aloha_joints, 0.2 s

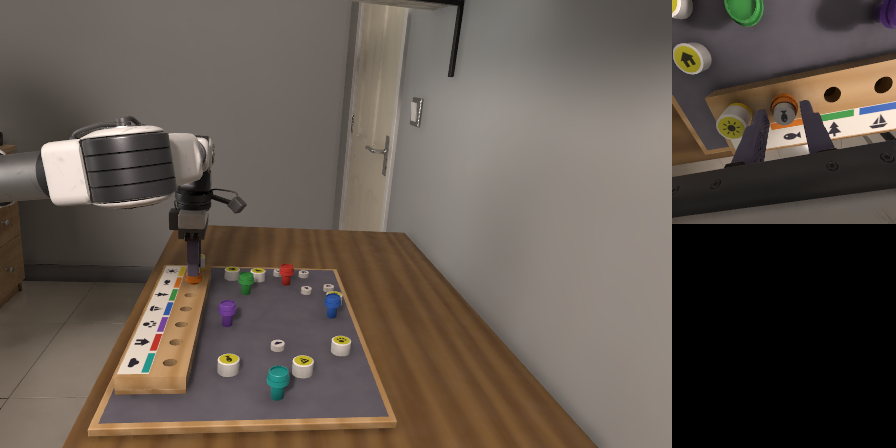R joints 46 102 -91 122 -81 83 -90, 635 107 76, 1 0 -100, -25 -97 0, 35. Torso joints 604. Base. Camera 478 -851 459, 41 87 -28, 91 -41 9
[0.809, 1.782, -1.588, 2.135, -1.408, 1.442, -1.578, 0.32, 0.604, 0.000, 0.000, 0.000]

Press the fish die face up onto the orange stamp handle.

[0.809, 1.783, -1.587, 2.135, -1.407, 1.443, -1.578, 0.32, 0.604, 0.000, 0.000, 0.000]
